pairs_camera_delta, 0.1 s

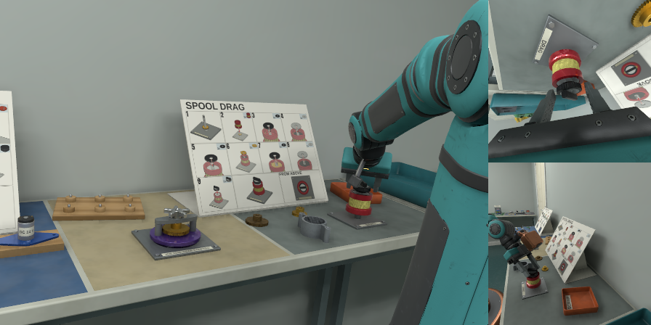R 303 57 1150, 12 59 80, -96 -14 25, 56. Camera 376, 10 -97 -22

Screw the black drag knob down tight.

position x=+1 y=+0 z=+2 rotation rx=-6.7 ry=-6.9 rz=+0.4
